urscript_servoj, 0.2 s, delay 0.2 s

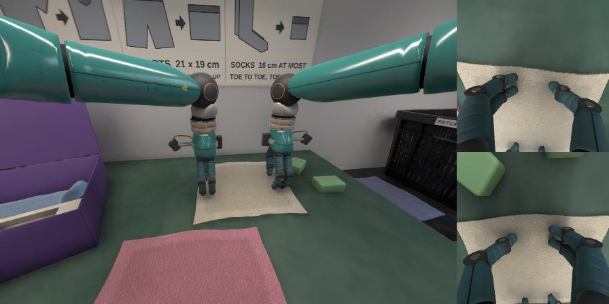R joints 81 30 -74 51 83 -78 -149, 585 -133 18, -1 1 -100, -99 -11 1, 50, tips 0 -34 145, 12 33 146, -12 33 146. L joints 81 23 -70 55 -104 82 56, 559 57 19, 0 0 -100, 99 14 0, 50, tips 0 35 146, 12 -32 146, -12 -32 146. Torso joints 481. Base. Head 0 24. Camera 199 0 270, 91 0 -41, 0 -100 0
servoj([1.4166, 0.5167, -1.2880, 0.8978, 1.4542, -1.3686, -2.5951]) # right
rq_move(154) # right
set_thumb([0.000, -0.034, 0.145]) # right
set_index([0.012, 0.033, 0.146]) # right
set_middle([-0.012, 0.033, 0.146]) # right
servoj([1.4061, 0.3978, -1.2181, 0.9642, -1.8102, 1.4268, 0.9744]) # left
rq_move(155) # left
set_thumb([0.000, 0.035, 0.146]) # left
set_index([0.012, -0.032, 0.146]) # left
set_middle([-0.012, -0.032, 0.146]) # left
set_torso([0.481])
set_base([0.000, 0.000, 0.0000])
set_head([-0.0008, 0.4199])

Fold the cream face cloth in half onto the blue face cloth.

servoj([1.4177, 0.5183, -1.2889, 0.8998, 1.4508, -1.3621, -2.5924]) # right
rq_move(194) # right
set_thumb([0.000, -0.027, 0.146]) # right
set_index([0.012, 0.027, 0.147]) # right
set_middle([-0.012, 0.026, 0.147]) # right
servoj([1.4093, 0.4002, -1.2192, 0.9677, -1.8145, 1.4229, 0.9780]) # left
rq_move(197) # left
set_thumb([0.000, 0.028, 0.145]) # left
set_index([0.012, -0.027, 0.146]) # left
set_middle([-0.012, -0.027, 0.146]) # left
set_torso([0.479])
set_base([0.000, 0.000, 0.0001])
